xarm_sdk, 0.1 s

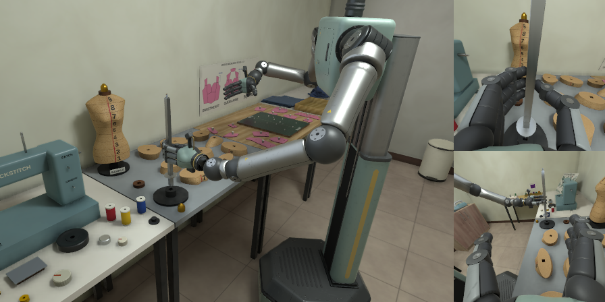R 433 -236 334, 31 94 -16, 94 -33 -12, 126, tips 0 -75 145, 23 74 147, 0 74 147, -23 74 147. L 684 185 219, 77 -64 0, -64 -77 1, 9, tips 0 15 144, 23 -11 146, 0 -11 146, -23 -11 146. Base. Camera 452 1197 674, 2 -91 -41, -100 -4 5
right.set_servo_cartesian([432.6, -236.1, 334.3, -143.0, -78.4, 34.3])
right.set_gripper_position(850)
right.move_thumb(0.0, -75.3, 145.1)
right.move_index(23.0, 73.6, 146.7)
right.move_middle(0.0, 73.6, 146.7)
right.move_ring(-23.0, 73.6, 146.7)
left.set_servo_cartesian([683.8, 184.7, 218.7, 130.8, -89.6, 9.4])
left.set_gripper_position(58)
left.move_thumb(0.0, 15.2, 143.9)
left.move_index(23.0, -11.1, 146.5)
left.move_middle(0.0, -11.0, 146.5)
left.move_ring(-23.0, -11.0, 146.5)
base.move(0.0, 0.0, 0.0)

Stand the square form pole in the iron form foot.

right.set_servo_cartesian([432.0, -236.1, 334.5, -143.2, -78.5, 34.4])
left.set_servo_cartesian([683.6, 184.2, 215.9, 135.1, -89.6, 5.1])
left.set_gripper_position(0)
left.move_thumb(0.0, -13.9, 127.8)
left.move_index(23.0, 5.9, 138.5)
left.move_middle(0.0, 5.9, 138.5)
left.move_ring(-23.0, 6.0, 138.5)
base.move(0.2, 0.1, 0.0)
